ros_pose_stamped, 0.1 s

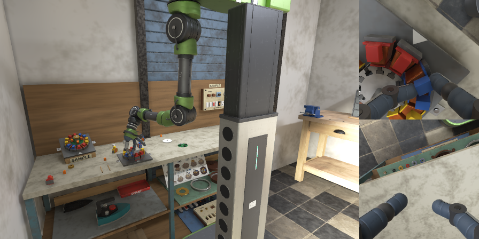R 267 -478 298, 0 0 -100, 24 97 1, 66, tips 0 -21 146, 12 104 128, -12 21 147. L 372 406 62, 3 -2 -100, -52 85 -3, 58, tips 0 19 147, 12 -104 128, -12 -8 142. Base. Camera -701 689 519, 85 -48 -23, -50 -87 -1
right_pose: {position: {x: 0.2674, y: -0.4782, z: 0.2978}, orientation: {x: 0.123, y: 0.992, z: 0.002, w: 0.001}}
right_gripper: {position: 0.0664}
right_thumb: {thumb_x: 0.0000, thumb_y: -0.0212, thumb_z: 0.1456}
right_index: {index_x: 0.0115, index_y: 0.1037, index_z: 0.1281}
right_middle: {middle_x: -0.0115, middle_y: 0.0210, middle_z: 0.1470}
left_pose: {position: {x: 0.3722, y: 0.4065, z: 0.0619}, orientation: {x: -0.269, y: 0.963, z: -0.014, w: 0.010}}
left_gripper: {position: 0.0579}
left_thumb: {thumb_x: 0.0000, thumb_y: 0.0192, thumb_z: 0.1470}
left_index: {index_x: 0.0115, index_y: -0.1037, index_z: 0.1280}
left_middle: {middle_x: -0.0115, middle_y: -0.0079, middle_z: 0.1415}
base: {forward: 0.0000, left: 0.0000, turn_left: 0.000}

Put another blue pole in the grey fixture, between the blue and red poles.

right_pose: {position: {x: 0.2671, y: -0.4786, z: 0.2977}, orientation: {x: 0.123, y: 0.992, z: 0.003, w: 0.001}}
right_gripper: {position: 0.0658}
right_thumb: {thumb_x: 0.0000, thumb_y: -0.0214, thumb_z: 0.1458}
right_index: {index_x: 0.0115, index_y: 0.1040, index_z: 0.1284}
right_middle: {middle_x: -0.0115, middle_y: 0.0209, middle_z: 0.1470}
left_pose: {position: {x: 0.3728, y: 0.4060, z: 0.0536}, orientation: {x: -0.268, y: 0.963, z: -0.015, w: 0.009}}
left_gripper: {position: 0.0439}
left_thumb: {thumb_x: 0.0000, thumb_y: 0.0102, thumb_z: 0.1420}
left_index: {index_x: 0.0115, index_y: -0.1029, index_z: 0.1286}
left_middle: {middle_x: -0.0115, middle_y: 0.0005, middle_z: 0.1382}
base: {forward: 0.0001, left: 0.0001, turn_left: 0.000}
